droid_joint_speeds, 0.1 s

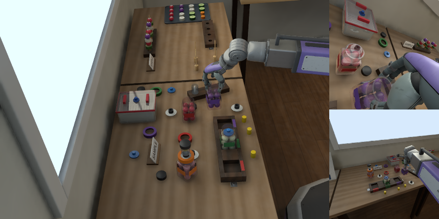R joints 32 94 75 -18 -64 33, 584 -376 141, -2 3 -100, 48 -88 -4, 42, tips 15 16 122, 24 73 123, 6 74 123, -8 28 66, -17 31 57. Torso joints 684. Base. Camera 1133 753 1071, -22 -74 -64, -93 35 -9

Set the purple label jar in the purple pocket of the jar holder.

[-0.35, 0.09, -0.049, -0.04, -0.38, 0.46, 0.71, -0.004, 0.019, -0.016, 0.000, 0.000, 0.000, 0.000, 0.000, 0.000, 0.000, 0.009, -0.008, 0.000, 0.000, 0.000, 0.000, 0.000, 0.000, 0.00]
